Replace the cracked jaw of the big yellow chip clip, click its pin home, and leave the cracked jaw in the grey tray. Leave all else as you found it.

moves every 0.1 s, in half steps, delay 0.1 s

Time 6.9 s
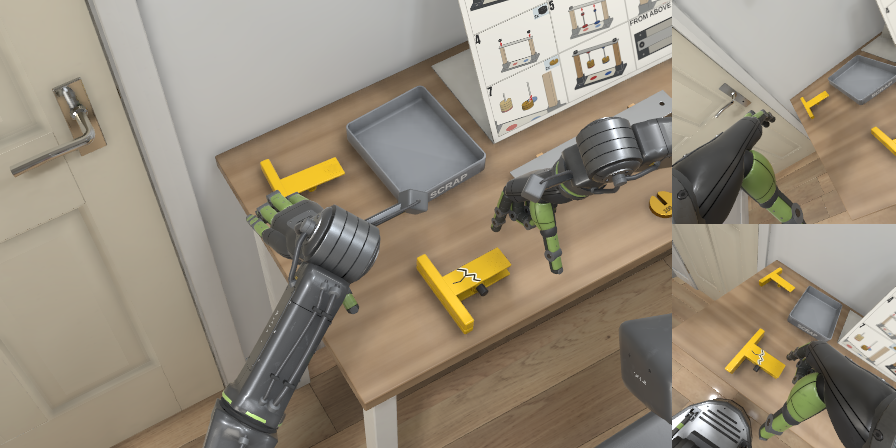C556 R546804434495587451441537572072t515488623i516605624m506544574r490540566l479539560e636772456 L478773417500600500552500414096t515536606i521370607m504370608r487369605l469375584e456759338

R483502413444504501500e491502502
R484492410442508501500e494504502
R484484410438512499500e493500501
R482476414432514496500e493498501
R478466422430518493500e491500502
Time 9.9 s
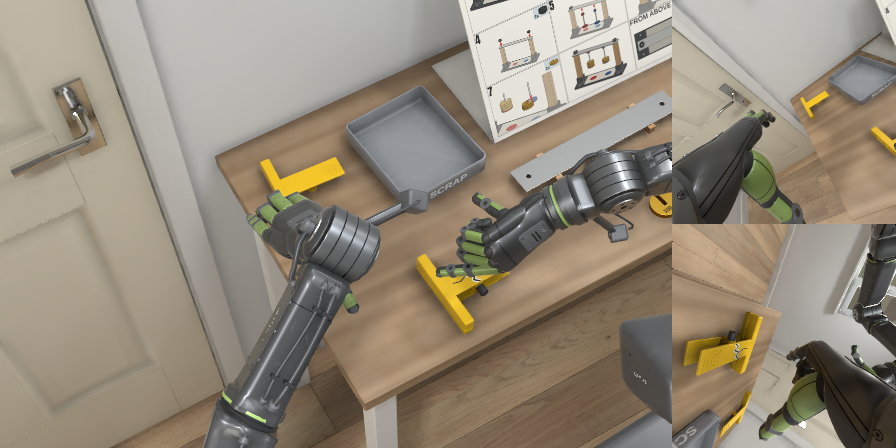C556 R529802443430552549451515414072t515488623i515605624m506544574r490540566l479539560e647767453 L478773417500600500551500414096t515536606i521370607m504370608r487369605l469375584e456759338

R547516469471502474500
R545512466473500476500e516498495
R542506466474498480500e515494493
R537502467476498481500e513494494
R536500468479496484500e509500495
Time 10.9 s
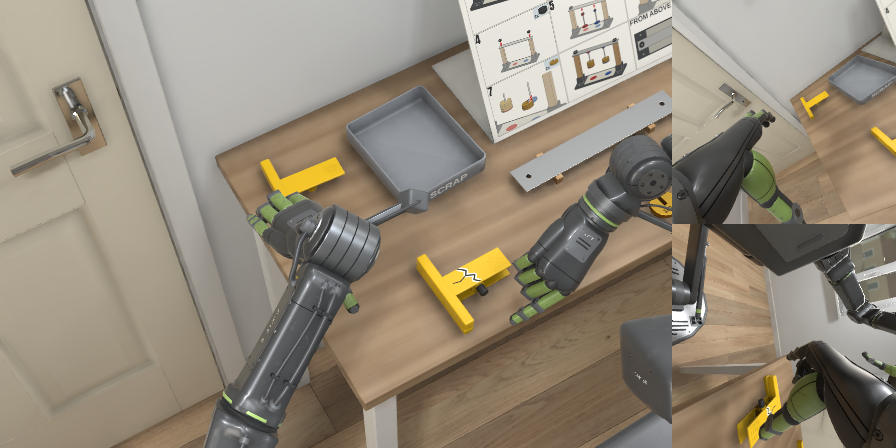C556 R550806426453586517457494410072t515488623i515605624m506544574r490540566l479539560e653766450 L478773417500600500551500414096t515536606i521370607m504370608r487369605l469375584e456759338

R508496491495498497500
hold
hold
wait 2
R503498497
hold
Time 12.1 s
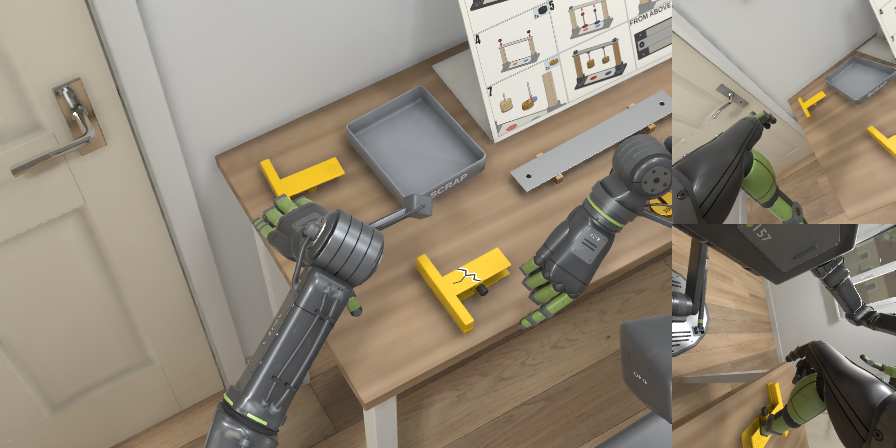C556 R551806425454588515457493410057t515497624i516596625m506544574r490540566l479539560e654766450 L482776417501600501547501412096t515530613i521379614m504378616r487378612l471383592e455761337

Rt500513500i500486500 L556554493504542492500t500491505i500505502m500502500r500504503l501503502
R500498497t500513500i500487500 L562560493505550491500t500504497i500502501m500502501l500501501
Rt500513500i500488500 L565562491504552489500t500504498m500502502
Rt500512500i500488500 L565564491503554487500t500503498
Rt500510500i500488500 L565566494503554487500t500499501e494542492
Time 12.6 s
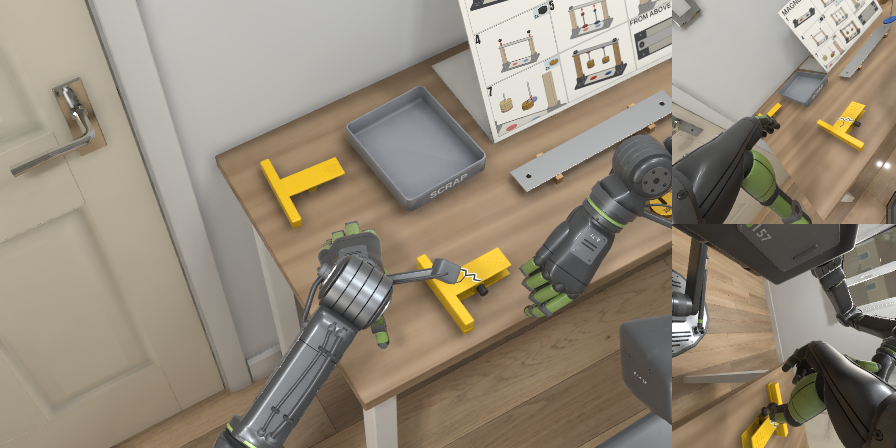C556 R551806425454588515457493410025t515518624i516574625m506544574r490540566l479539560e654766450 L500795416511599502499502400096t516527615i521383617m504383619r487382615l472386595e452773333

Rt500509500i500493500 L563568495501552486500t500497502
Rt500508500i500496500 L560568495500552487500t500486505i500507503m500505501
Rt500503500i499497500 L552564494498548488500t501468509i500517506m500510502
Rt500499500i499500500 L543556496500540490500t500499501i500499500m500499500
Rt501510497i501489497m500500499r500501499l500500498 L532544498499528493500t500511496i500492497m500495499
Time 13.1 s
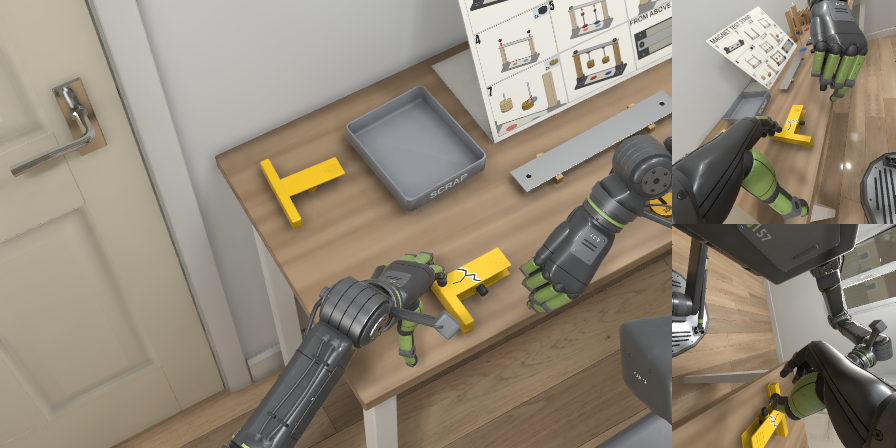C556 R551806425454588515457493410016t515525624i515568625m506544574r490540566l479539560e654766450 L514812415520598494458504410096t516510622i521390620m504387620r487382615l472386595e452785335

Rt500501500i500499500m500500501r500501500l500500499 L520530496499516496500
Rt501511497i502489497m500500499r500500499l500500499 L510514497
Rt502518494i503482494m500500497r500500497l500500498 L504502499500502500500
Rt499497501i499503501m500500501r500500501l500500501 L502498499
Rm500500502
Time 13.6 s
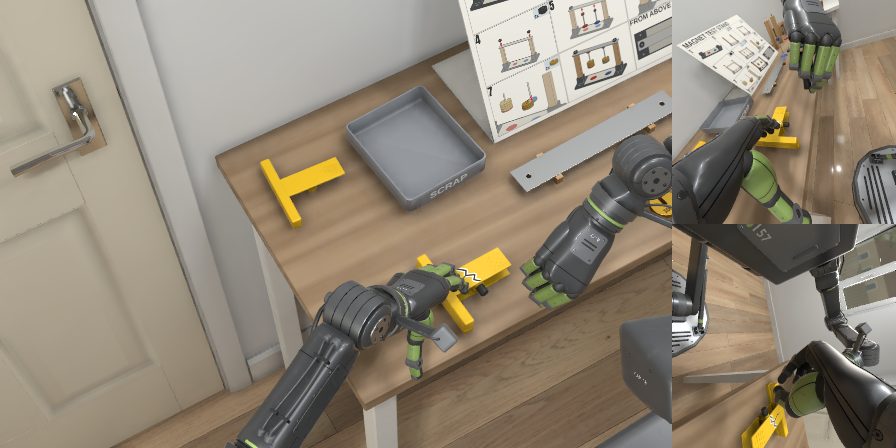C556 R551806425454588515457493410000t516536622i517557623m506543573r490540565l479539559e654766450 L516815414521598493453504412096t515523617i521383617m504383619r487382615l472386595e452787337

Rm500500502r500500502
Ri499505501
L500496497
hold
hold
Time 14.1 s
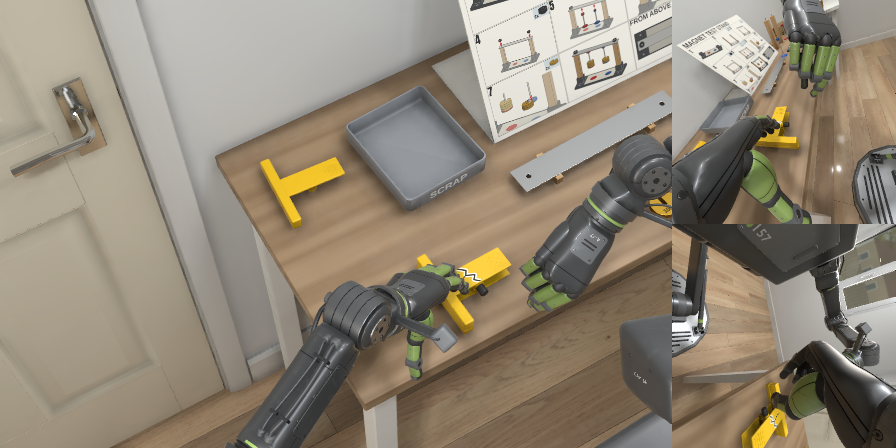C556 R551806425454588515457493410012t515527624i515566625m506544574r490540566l479539560e654766450 L516815414521598493453504412096t515523617i521383617m504383619r487382615l472386595e452787337

hold
B500500499
B501503493
B503509480
B506515465
L496498498 B509520453
B511524442
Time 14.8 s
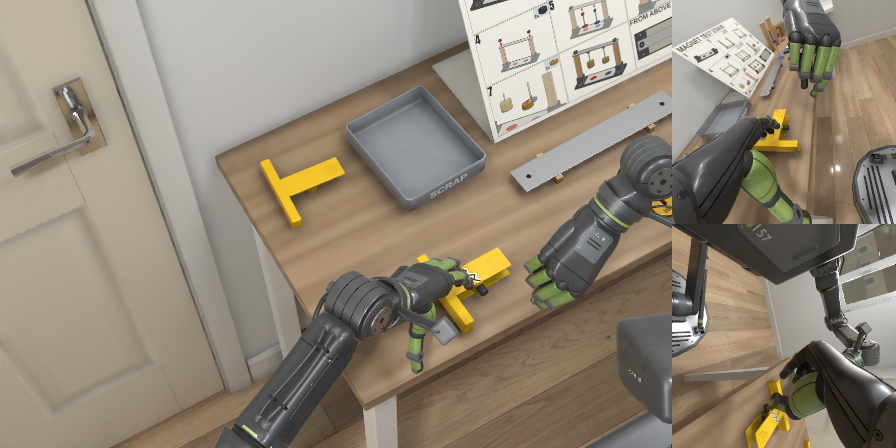C556 R553806426455587518451493413012t515527624i515566625m506544574r490540566l479539560e657766442 L517814418520598491447504415096t515523617i521383617m504383619r487382615l472386595e446787348

B512527434
B513530428
B513531426
B513531427
B513529430
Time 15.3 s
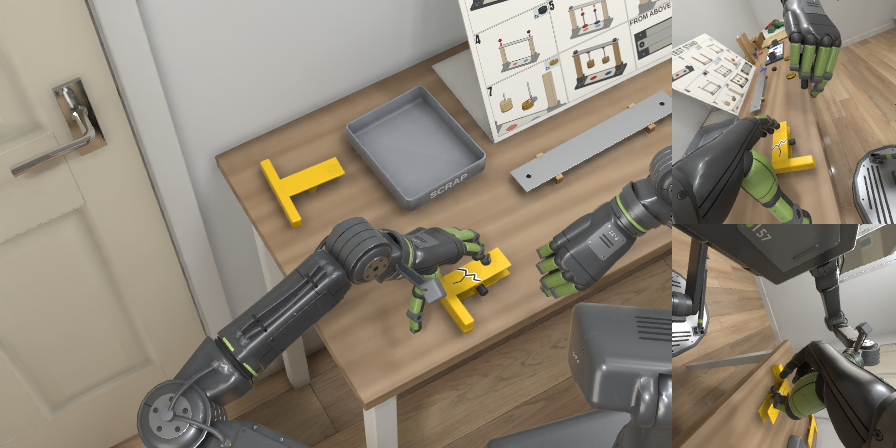C556 R559806430462588530428493431012t515527624i515566625m506544574r490540566l479539560e664766418 L523814433517598486425504434096t515523617i521383617m504383619r487382615l472386595e435787383

B512526436
B510522445
B508518456
B505513469
B503507484
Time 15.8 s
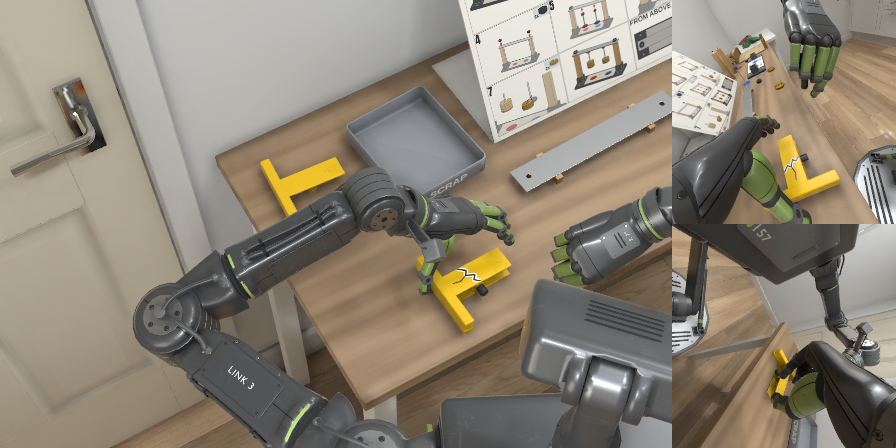C556 R563806432468588536417493445012t515527624i515566625m506544574r490540566l479539560e665766400 L528815441514597483414504448096t515523617i521383617m504383619r487382615l472386595e434787409

hold
hold
hold
hold
hold
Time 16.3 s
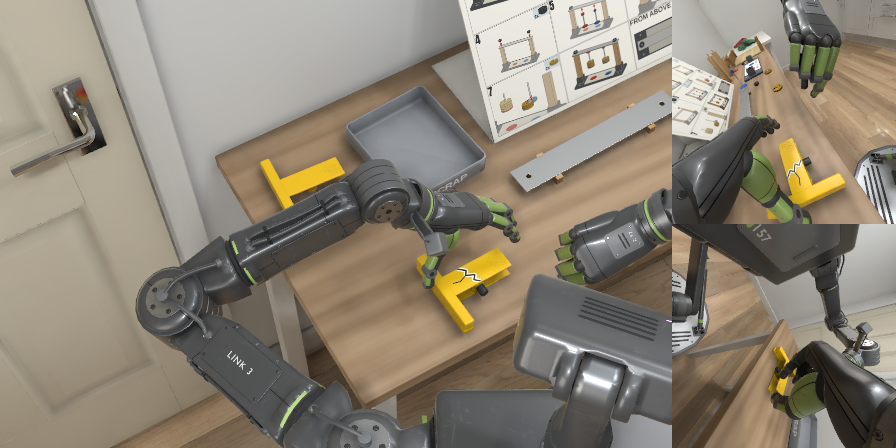C556 R564806432469588537416493446012t515527624i515566625m506544574r490540566l479539560e665766399 L529814442514598483414504450096t515523617i521383617m504383619r487382615l472386595e434787410

R475508505 L500500497
R449520510 L503502497
R425534515 L503504500
R410540519e428486569 L503502500500502500500
R410544522501502502500e422486566 L502502499
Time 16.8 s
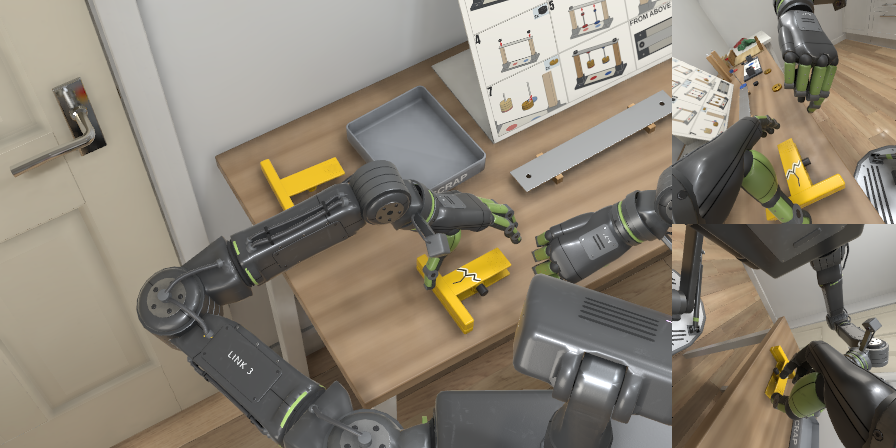C556 R552812435469588536416493446012t515527624i515566625m506544574r490540566l479539560e653764412 L530815442514598483414503450096t515523617i521383617m504383619r487382615l472386595e434788410

R423544519
R445538514 L502500499
R465526511 L502502499
R485512507
hold
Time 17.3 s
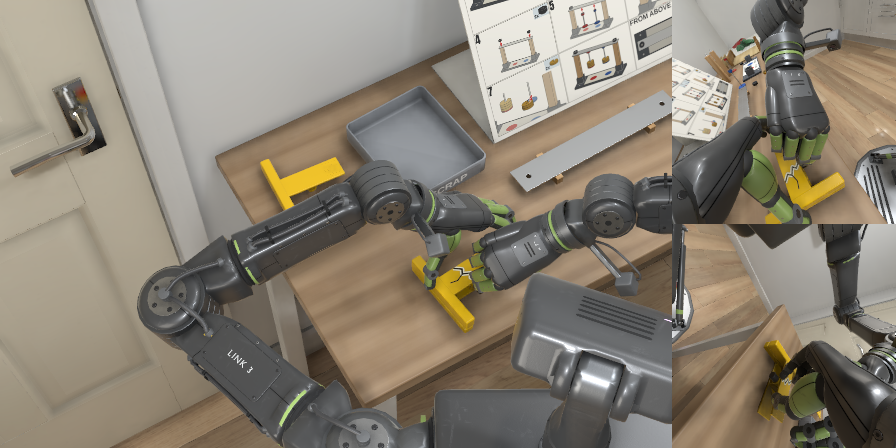C556 R536821440469588537416493447012t514527624i515566625m506544574r490540566l479539560e640765421 L530816442514598483413503451096t515523617i521383617m504383619r487382615l472386595e434788410

hold
hold
R500498497
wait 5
L503498497
hold
hold
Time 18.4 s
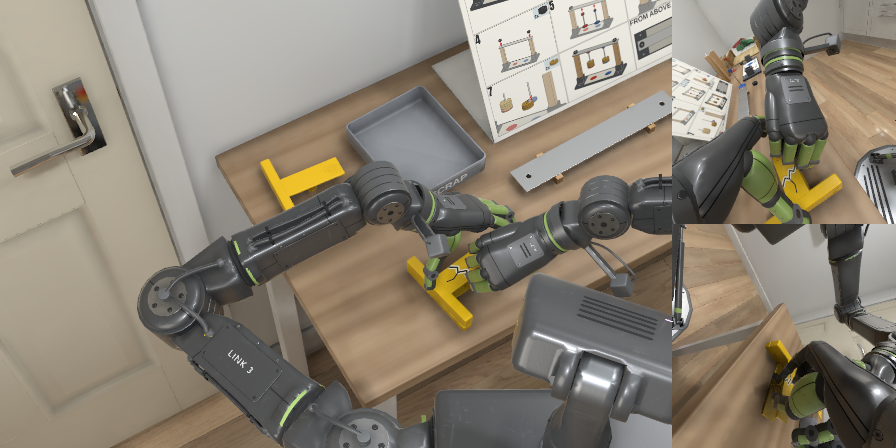C556 R536822440469587537416493447012t514527624i515566625m506544574r490540566l479539560e640765421 L530816442514598483413504451096t515523617i521383617m504383619r487382615l472386595e434788411

hold
R498500504500492500500 L497490503500492500500
R493502511500482500500 L491486508500482500500
R493504514500480500500 L489500506500480500500
R495504509502484499500 L493514504500484500500
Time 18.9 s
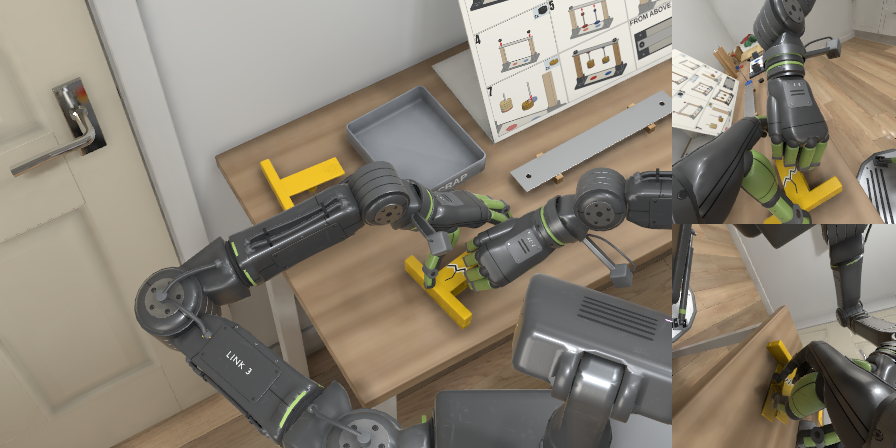C556 R535822442466587534421493439012t514527624i515566625m506544574r490540566l479539560e639771423 L528815443516597484419504442096t515523617i521383617m504383619r487382615l472386595e433787409

R497504503 L496514501
hold
R500502500500500500500i500501500
hold
Ri500502500
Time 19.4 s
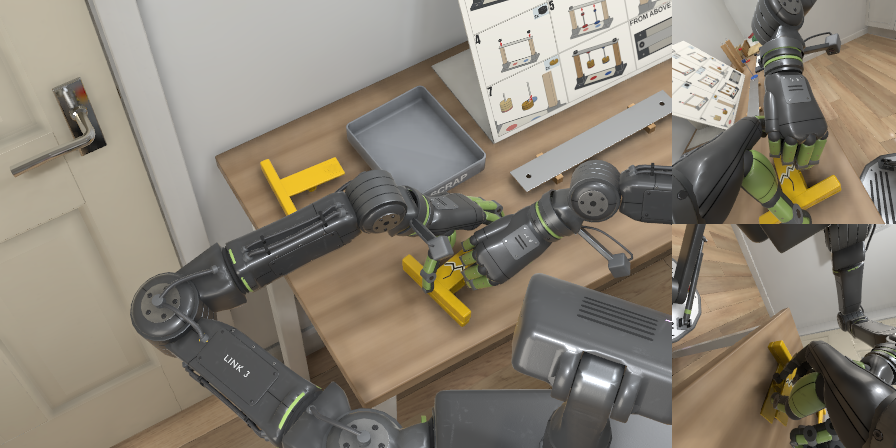C556 R534823443464587533424493436013t515527624i515567625m506544574r490540566l479539560e638773424 L528817444516597484421504439096t515523617i521383617m504383619r487382615l472386595e432788408

hold
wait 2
L497508503500496500500
L494518505501492502500
Ri499500501 L492524506501492502500
L494524505
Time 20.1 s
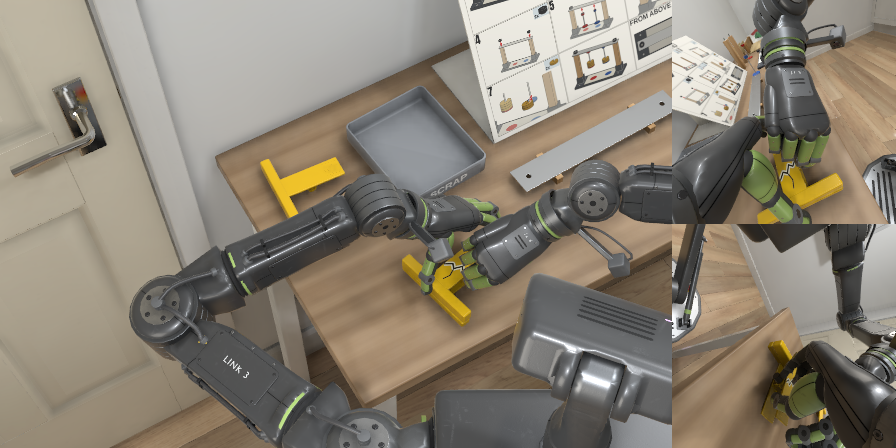C556 R534823443464587533424493436013t515527624i515567625m506544574r490540566l479539560e638773424 L527821445516598486423503436096t515523617i521383617m504383619r487382615l472386595e431789407

L497524503500498500500
L499520498
Ri500499500 L500510497
Ri500499499
hold
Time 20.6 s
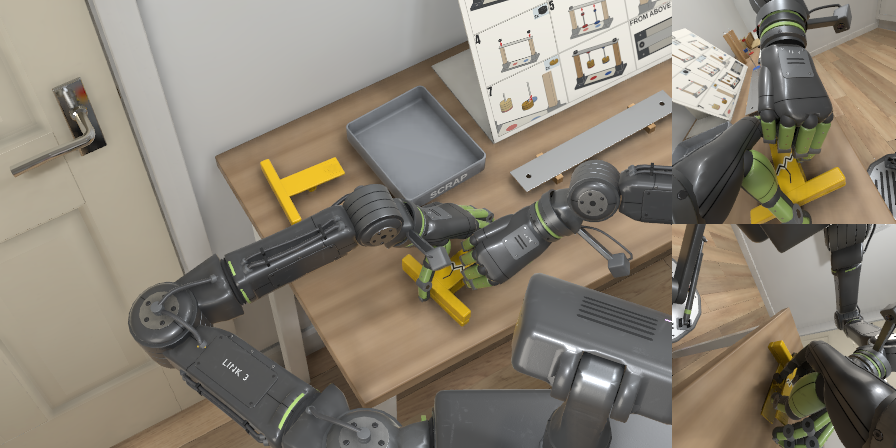C556 R534823443465587533423493436013t515527624i515567625m506543574r490540566l479539560e638773424 L526825445516598486424503435096t515523617i521383617m504383619r487382615l472386595e431791406

Ri500499499 L502498499
Lt500497502i500505503m500505503r500506504l500505504
Ri500498500 Lt500496503
Li500505503m500505503r500506503l500505504
Lt500497502i500505503m500505503r500507503l500504503
Lm500505503l500507505
Ri501498500 Lt500496502i500505503m500505503r500504502l500507504
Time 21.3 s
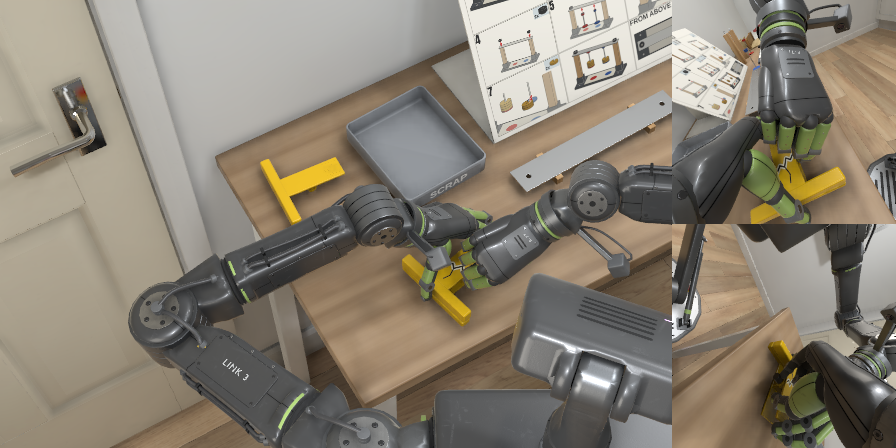C556 R534823443465587533423493436013t515527624i515567625m506543574r490540566l479539560e638773424 L526825445516598486424503435096t515518620i521390622m504391624r487392621l472394601e431791406

Lt500494503i500501500m500505502r500504501
Li500500499m500505501r500506501
Lt500499500i500500499m500501500l500499500
Lt500479505i500512505m500505501r500502500l500501501
Ri500497499 Lt500459504i499523506m500511501
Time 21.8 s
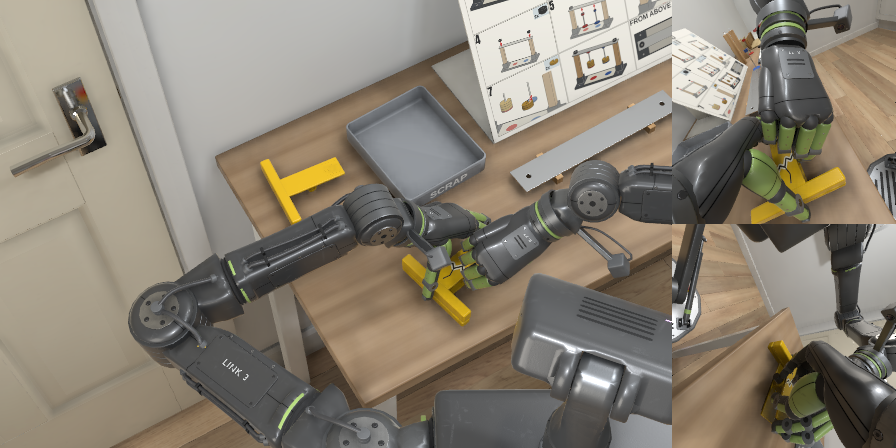C556 R534823443465587533423493436013t515527624i515567626m506543574r490540566l479539560e638773424 L526825445516598486424503435096t516517621i521390621m504394625r488398622l472397603e431791406

Lt501444500i499532506m500517501
Lm500518501
Li499533506
Ri500499500 Li499534506m501519501
Lt501449499m501520501
L500502500
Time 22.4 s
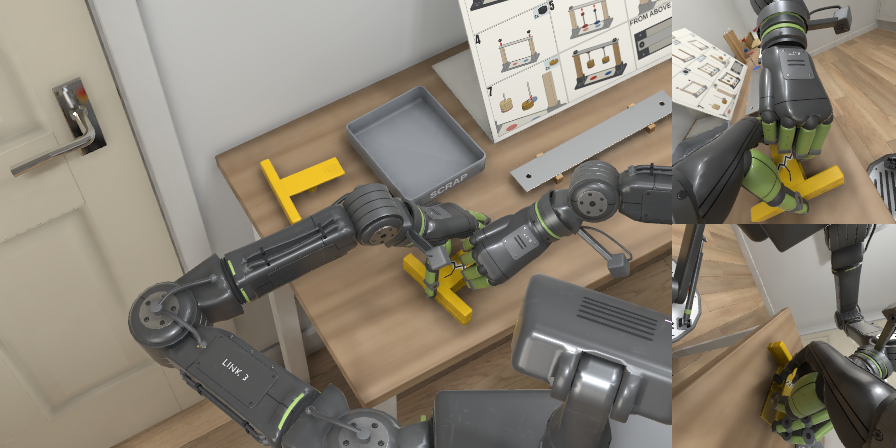C556 R534823443465587533423493436012t515527624i515565625m506543574r490540566l479539560e638773424 L526825445516598485424503435096t516511623i521389622m504393625r488398622l472399604e431791406

L495500509
Ri500499500 L485500520
Ri500499500 L476500530
R502498499i500501500 L473500533
L476500530
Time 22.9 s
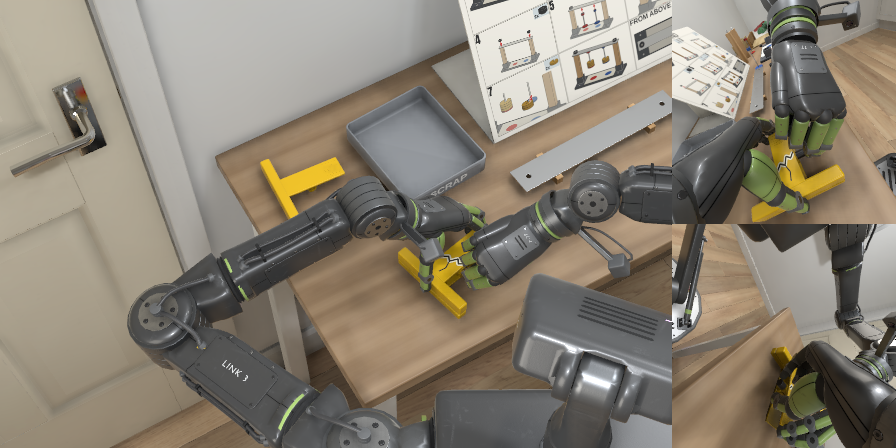C556 R534823443465587533423493436012t515527624i515565625m506543574r490540566l479539560e638773424 L522825451516598485424503435096t517511623i521389622m504393625r488398622l472399604e430791406

L482500522t498450499i499536506
L492500512
hold
L500500500
hold
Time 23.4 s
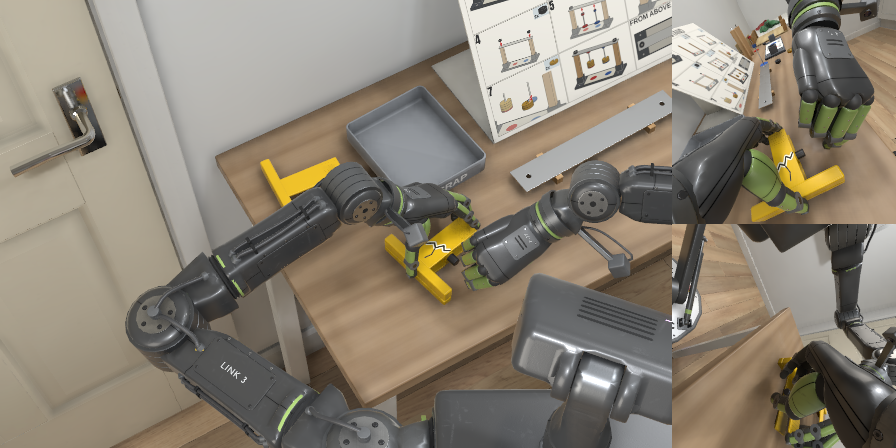C556 R534823443465587533423493436013t515527624i515566625m506543574r490540566l479539560e638773424 L519825454516598485424503435096t516511623i522389622m504393625r488398622l472399604e430791405

hold
R488502507500496500500
R477504516500494500500
R471506521500492500500e466512518
R471504524500494500500e463510518
R475504523500496500500e466508515
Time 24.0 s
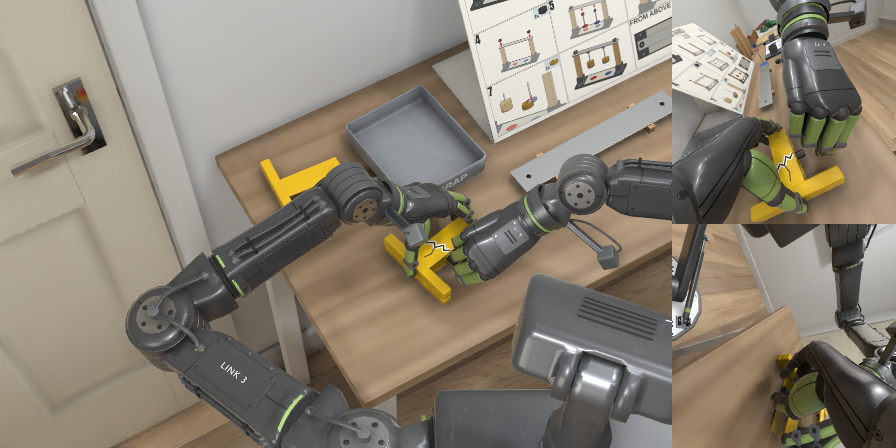C556 R528824447463588531427493432013t515527624i515566625m506543574r490540566l479539560e631775427 L519825454516598485424503435096t515511623i522389622m504392625r488398622l472399604e430791405

R481500521
R489500512 Lt500451500
R497498503
hold
hold
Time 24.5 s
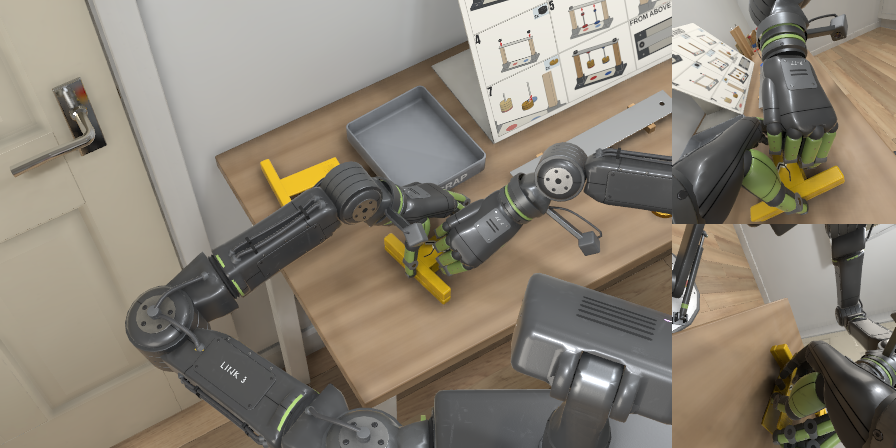C556 R525825450463588531427493432013t515527624i515566625m506543574r490540566l479539560e628776429 L519825454516598485424503435096t515511623i522390622m504393625r488398622l472399604e430791405

hold
hold
Rt500505500i500496500
hold
Rt500505500i500496500 Lt501452500i498536505m501521501
Rt500505500i500496500
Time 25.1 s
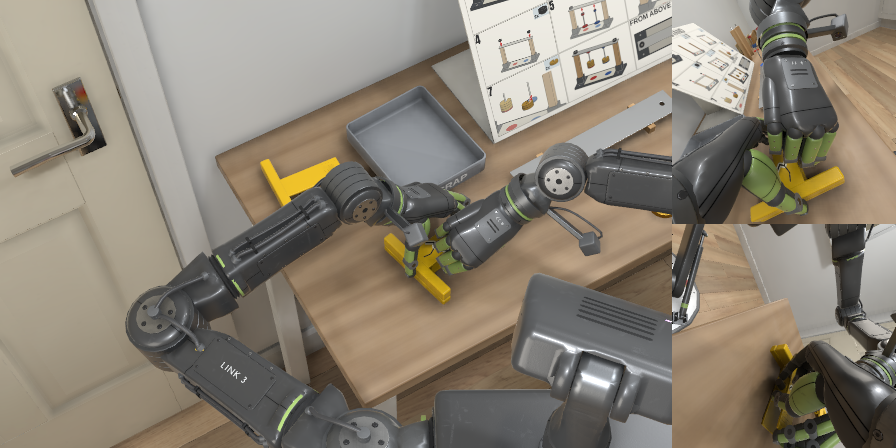C556 R525825450463588531427493432006t515532624i515563625m506543574r490540566l479539560e628776429 L519825454516598485424503435096t515512623i522390622m504393625r488398622l472399604e430791405

Rt500505500i500496500
Rt500505500i500495500
Rt500505500i500501500
Rt500503499i500496499
Rt501507497i502492497m500500498r500500498l500500498
Rt501510496i502487496m500500497r500500497l501500497
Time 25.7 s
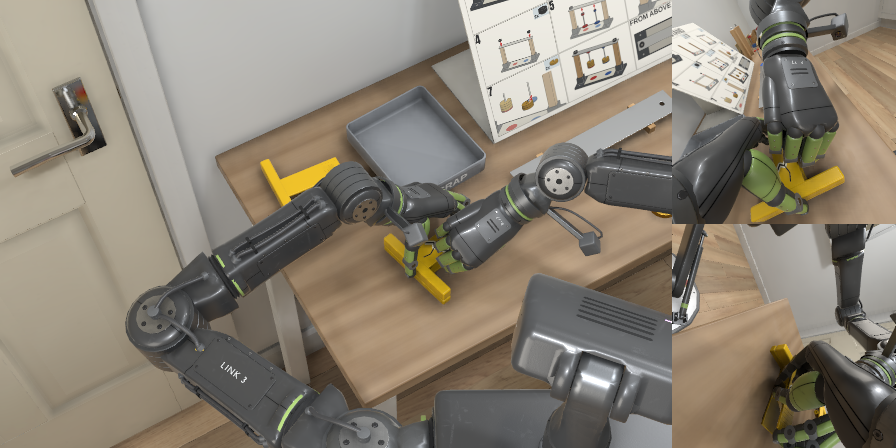C556 R525825450463588531427493432000t515537624i516560625m506544572r490540564l479539558e628776429 L519825454516598485424503435096t515511623i521390622m504393625r488398622l472399604e430791405

Ri502487496m500500497r500500497
Rm500500497r500500497l501501497
Rt501510496m500500497r500500497
Rm500500497r500500497l501500498
Rm500500497r500500497l500500498
Lt501452501i498537506
Rm500500497r500501497l500500498
Rt502520492i504479491m500500497l500501499
R503498497t504533484i507467482
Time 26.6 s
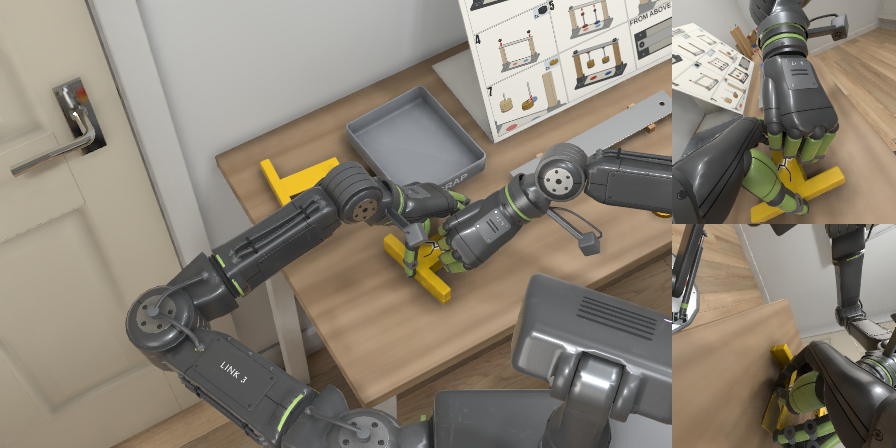C556 R525825450463588531427493432000t515537624i516559625m506544566r490541558l479540553e628776429 L519825454516598485424503436096t515512623i521391623m504394625r488398622l472399604e430791405

R506498495t506539478i508461476m500501498r499501499l500501499
R508498491l500501499
R511498488m500501498r499501499
R515498483t506537479r500501499l500501499
R515498480t507537479 Lt498452501m501519501
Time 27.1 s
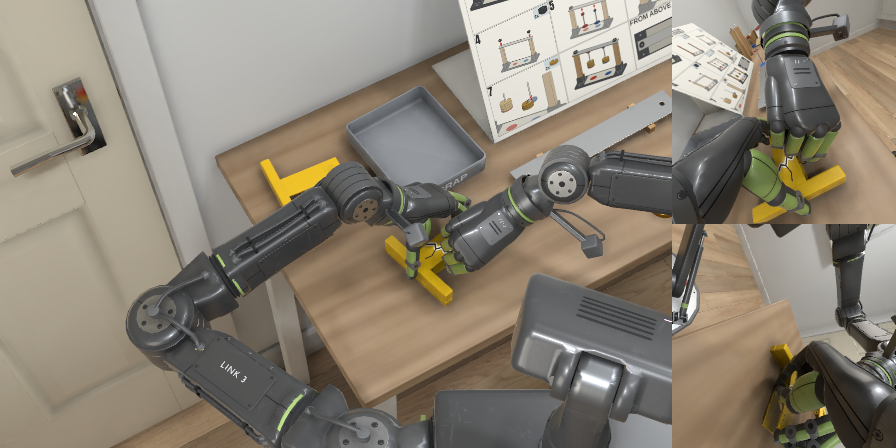C556 R527825449463587532427493432000t514538623i516559625m506545563r490542557l478542552e630776428 L520825454516597485423503436096t519513623i522390622m505394625r488398622l472399604e430791406

R515498480
R513498481 Lt493452501
hold
hold
Lt490453500
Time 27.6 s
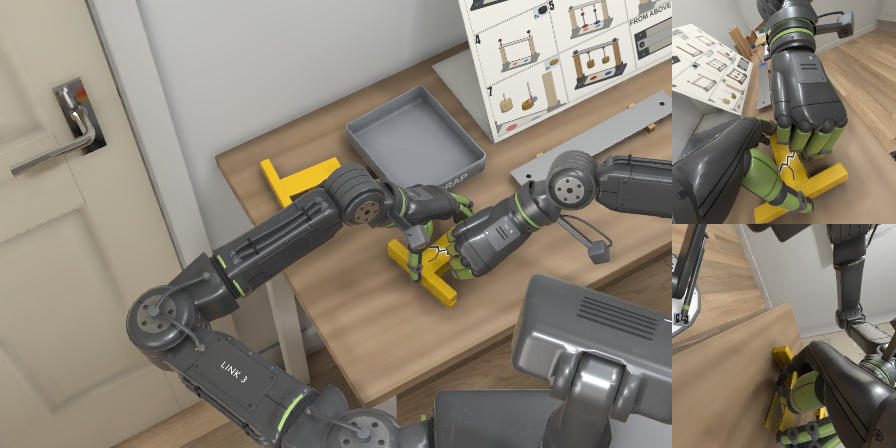C556 R528825448463587532427493432000t513538623i516559625m506545563r490542556l478542551e631776427 L520825453517597485423503436096t521512623i522390622m506394625r488398622l472399604e430791405

hold
R508498488
R510498484t509536480i508462478r500501499 Lt489453500i498537505
R513498481
R513498481
R512498483t510535481i508463478
Lt489452500m500519501
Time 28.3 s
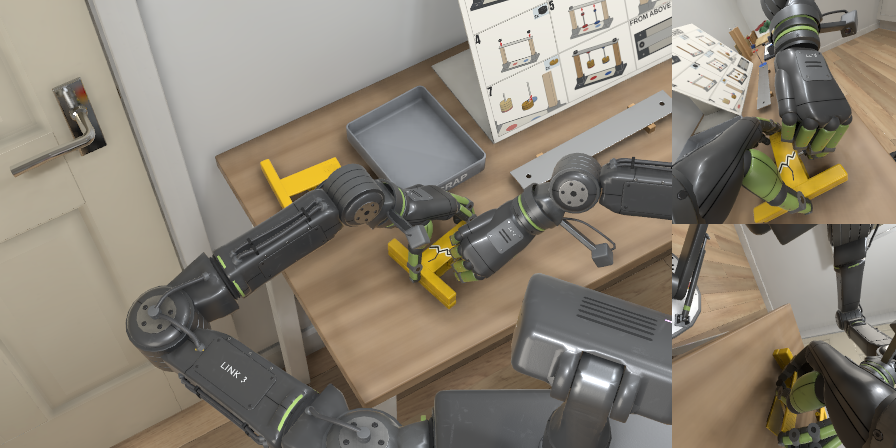C556 R529825446463587532427493432000t512539623i516559625m506545563r490543556l478542551e633776427 L520825453517597485424503436096t520512623i523391623m506394625r488398622l472399604e430791405

hold
hold
R504498492
R500498497
R498498501
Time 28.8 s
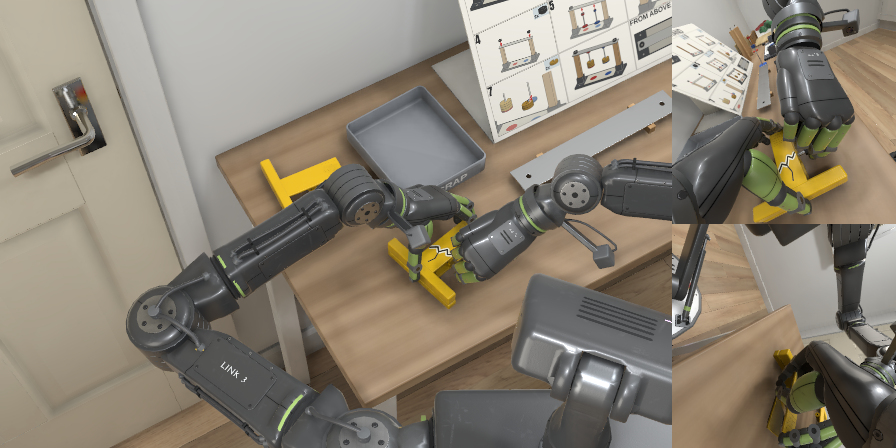C556 R529825446463587532427493432000t513539623i516559625m506545563r490543556l478542551e632776427 L520825453517597485424503436096t518513623i524391623m506394625r488398622l472399604e430791405

R497498503
R497498503
R498498501
hold
Lt496453501m501520501
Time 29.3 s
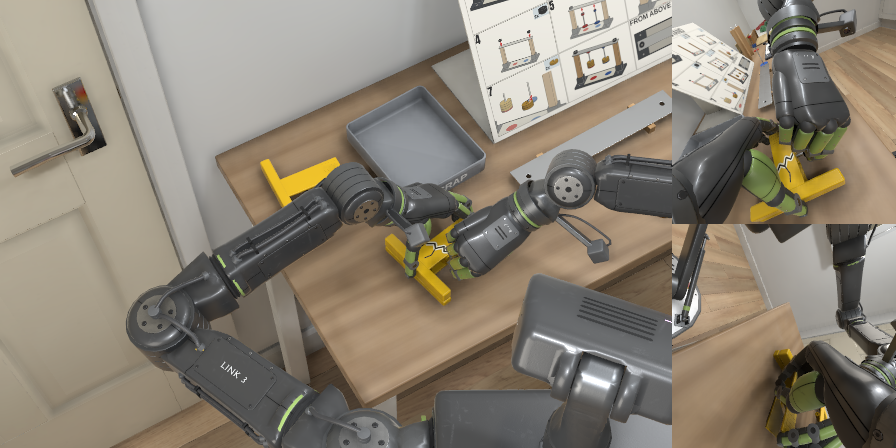C556 R528825448463587531427493432000t515539623i516559625m506545563r490543556l478542551e631776428 L519825454516598485424503435096t513513622i523391623m506394625r488398622l472399604e430791405

hold
Rt509534481 Lt498453501m500520501
Rt507527488i506471486
Rt502509497i501489497 Lt500453501
Rt500499500i500501500
Rt500497500i500503500 Lt501453501
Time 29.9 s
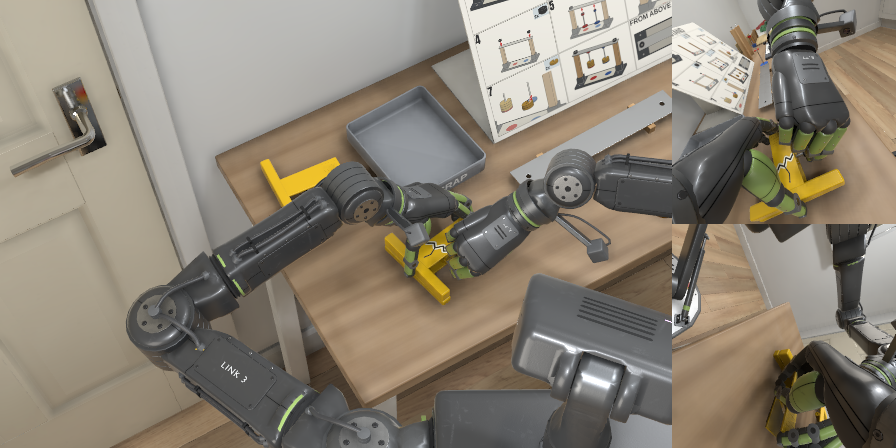C556 R528825448463587531427493432000t514538624i515560626m506545563r490543556l478542551e631776428 L519825454516598485424503435096t512513622i523391623m506394625r488398622l472399604e430791406

Rt501495500i500504500
Rt501490500i500507499m500498503r500498504l501498502
Rm500497505l500499503 Lt502454501i497537505m499521501
Rt500495501i499502500m500500506r500498507l501498506
R503498497i500499500m500500506r500500504l500499504
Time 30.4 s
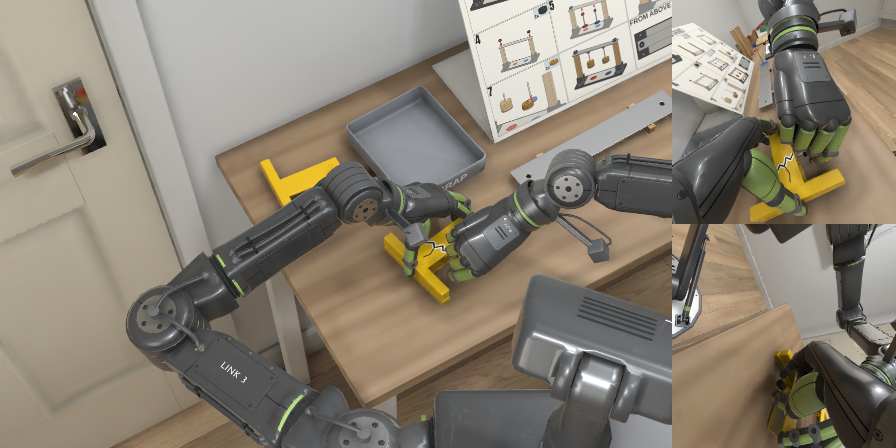C556 R528825447463588531427493432013t515528624i515568625m507543566r490541559l478541553e631776428 L519825454516598485424503435096t513513622i522391623m505394626r488398622l472399604e430791405

R511496494i500498500m500500503r500500503
R522492489m500500502r500500502l500500502e516492492 Lt502454501
R528488487498500501500m500500502r500500502e524492488
R525488487r500500502e524494488
R516494492m500500502r500500502l501500501
